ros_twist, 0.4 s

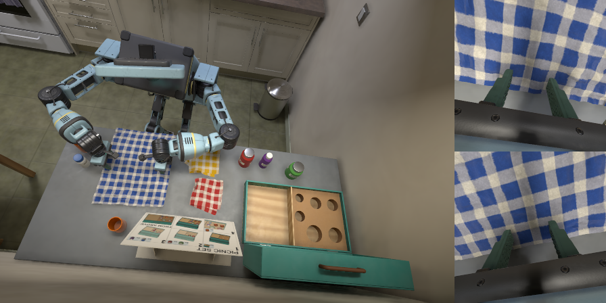R 572 -110 36, -2 7 -100, 99 13 -1, 56. L 533 145 37, 0 -7 -100, -99 -14 1, 53. Base. Camera 899 404 1111, -44 3 -90, -20 97 13

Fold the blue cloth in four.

right_twist: {linear: {x: -0.002, y: -0.003, z: -0.051}, angular: {x: 0.00, y: 0.00, z: -0.02}}
right_gripper: {position: 0.056}
left_twist: {linear: {x: 0.002, y: 0.001, z: -0.050}, angular: {x: 0.00, y: 0.00, z: -0.02}}
left_gripper: {position: 0.053}
cmd_vel: {linear: {x: 0.000, y: 0.000}, angular: {z: 0.000}}
